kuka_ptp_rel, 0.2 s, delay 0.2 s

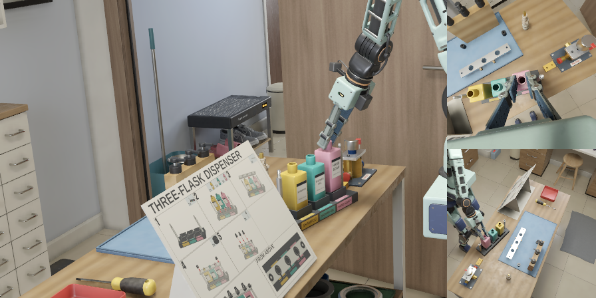R joints 22 20 -23 127 72 21 -93, 443 -289 183, 48 -13 -87, -26 -97 1, 23. Torso joints 438. Base. Camera -198 1443 694, 46 -84 -27, -88 -46 -8

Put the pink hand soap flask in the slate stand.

PTP_REL {A1 0.76, A2 0.72, A3 0.96, A4 0.27, A5 2.82, A6 -0.43, A7 -2.86}
GRIP(0.9)
